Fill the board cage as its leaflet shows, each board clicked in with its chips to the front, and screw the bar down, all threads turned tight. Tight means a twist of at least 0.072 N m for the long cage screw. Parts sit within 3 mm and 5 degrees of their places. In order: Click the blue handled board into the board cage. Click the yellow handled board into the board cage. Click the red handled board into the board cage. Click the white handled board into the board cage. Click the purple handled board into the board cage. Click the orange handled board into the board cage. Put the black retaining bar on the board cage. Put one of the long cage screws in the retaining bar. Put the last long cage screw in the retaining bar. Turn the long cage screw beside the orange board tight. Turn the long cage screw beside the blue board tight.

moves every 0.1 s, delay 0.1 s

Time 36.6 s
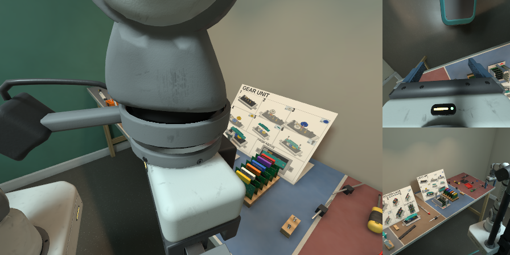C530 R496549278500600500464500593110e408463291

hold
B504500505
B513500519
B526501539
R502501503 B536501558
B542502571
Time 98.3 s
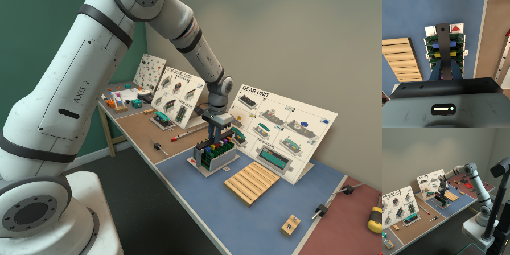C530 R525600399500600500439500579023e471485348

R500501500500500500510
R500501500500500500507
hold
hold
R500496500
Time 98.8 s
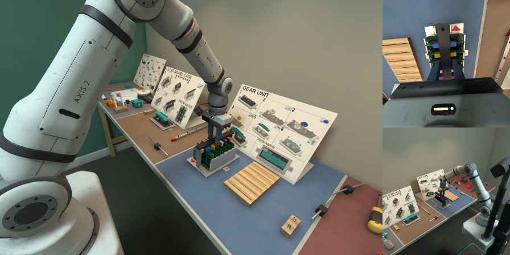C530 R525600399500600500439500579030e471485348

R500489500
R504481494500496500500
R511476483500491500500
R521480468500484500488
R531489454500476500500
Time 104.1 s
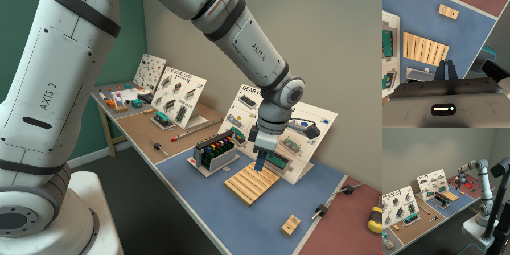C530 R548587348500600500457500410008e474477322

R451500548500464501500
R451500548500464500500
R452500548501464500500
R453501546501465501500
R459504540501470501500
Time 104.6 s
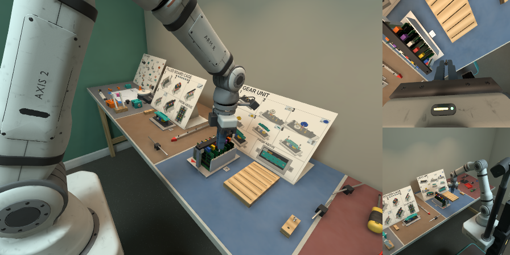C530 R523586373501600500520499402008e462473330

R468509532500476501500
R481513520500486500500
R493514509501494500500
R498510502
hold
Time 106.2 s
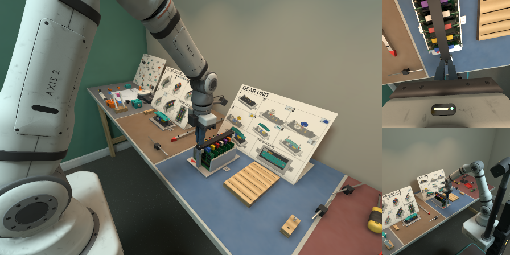C530 R510595387500600500553500415008e460475337

R500507500
hold
hold
hold
hold
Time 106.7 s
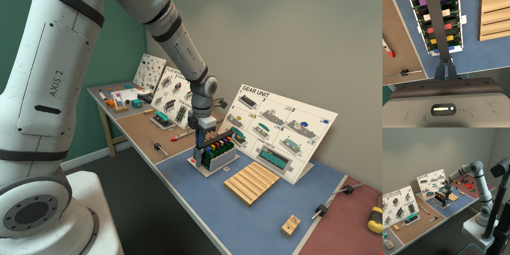C530 R510597387500600500553500415008e461476339

hold
R500502500
R501504499500504500500
R501504499500525500500
R501502500500548500500
R501502500499561500500
R501502500499564500500
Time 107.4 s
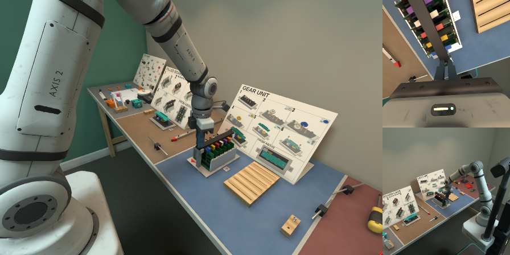C530 R510598387500600501523501403008e461476339

R501502500500564500500
R501502499500564500500
R501502499500565500500
R501502499500565500500
R501502499500565500500
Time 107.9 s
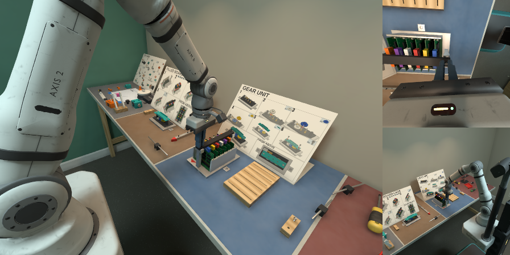C530 R510598387500600500423500437008e461476339

R500502499499564500500
R500502499499564500500
R500501499500565501500
R500501499500565501500
R500501499500565500500
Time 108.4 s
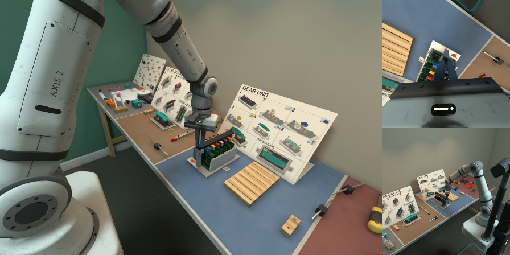C530 R510598387500600500409500542008e461476339

R500501499499564500500
R500501499500564500500
R500501499500564500500
R500501500500564500500
R500501500500564501500
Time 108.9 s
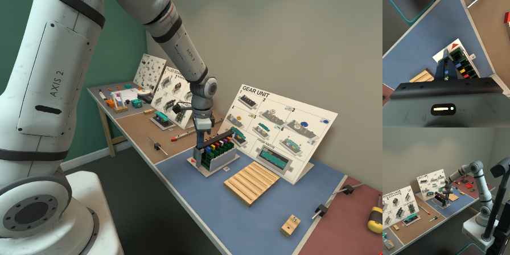C530 R510598387500600500499500600008e461476339

R500501500500564501500
R500501500500565500500
R500501500500565500500
R500501500500564500500
R500501500500564500500
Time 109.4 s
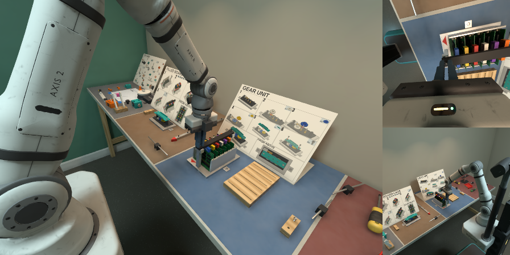C530 R510598387500600500590500543008e461476339

R500501500500564500500
R500501500500560500500
R500501500500539500500
R500501500500516500500
hold
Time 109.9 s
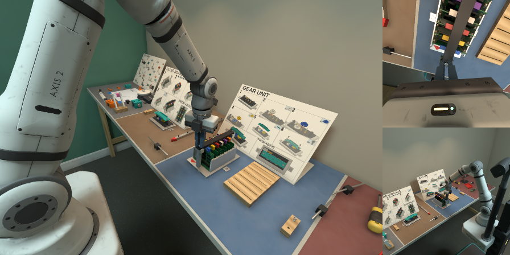C530 R510598387500600500586500448008e461476339

hold
R501501500500500500510
R501501500500500500507
hold
hold
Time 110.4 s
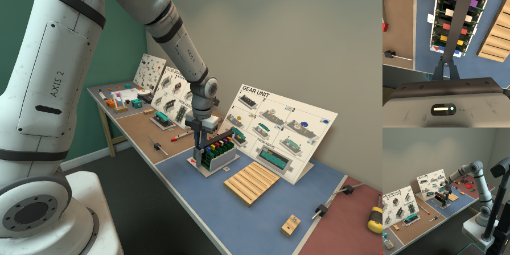C530 R510598387500600500584500446015e461476339

R499498499
R499492499
R502486498500497500500
R509482493500486500500
R518484486500472500503
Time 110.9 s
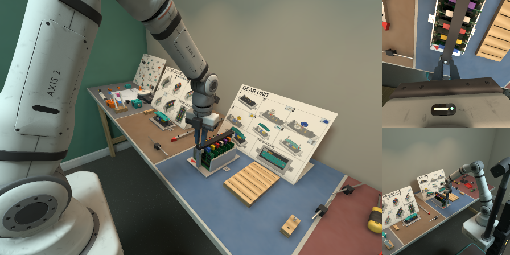C530 R511594386500600500586500449015e460475338

R527490478500457500500
R533496473500446500500
R537499471500441500500
R538500470500440500500
R537500469500440499500
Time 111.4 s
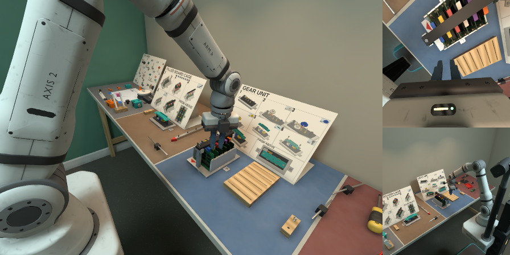C530 R526591374499600501596500530018e464475332

R537500470500439499500
R537500470500439499500
R537501470499440499500
R537500470499440499500
R537499470500440500500
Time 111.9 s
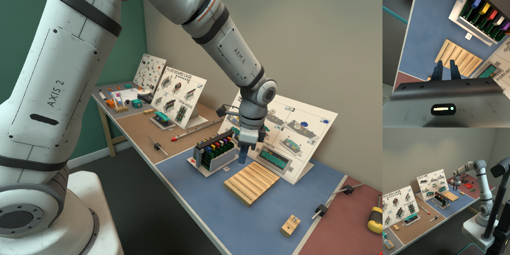C530 R544591358500600500521500598018e474478327

R537500470500439500500
R537501470500439500500
R537500471500440499500
R537500470500440499500
R537500470500440499500
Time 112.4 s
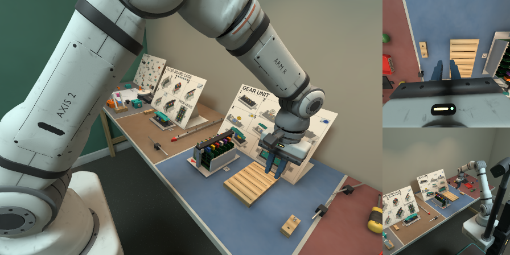C530 R563591343500600501425499567018e485484322

R536503471500441499500
R533519474500446499500
R528537477499455499500
R517550486499472500500
R507551495500488500500
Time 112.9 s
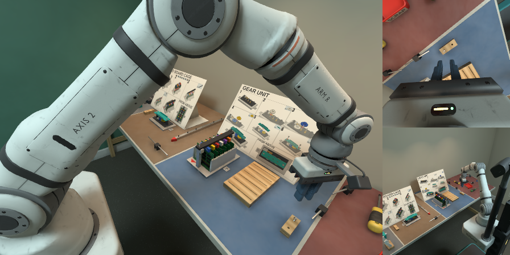C530 R579601329500600500402500482018e498494317

R501540500500497499500
R500526500
R500512500
R499504500
hold
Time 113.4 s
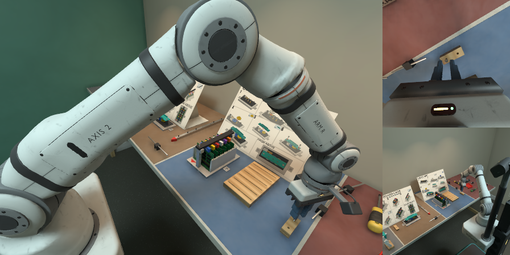C530 R580616328500600500403500476018e505502317

hold
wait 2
R500504500
R500509500
R500512500
R500510500
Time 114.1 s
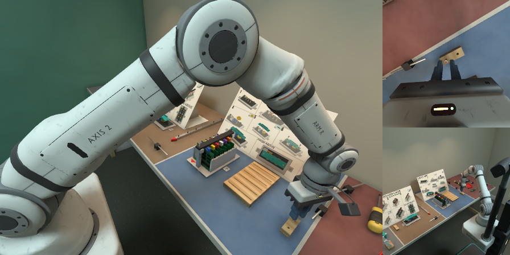C530 R580618328500600500403500476018e506503317

R500506500
hold
hold
R500499500500500500482
hold
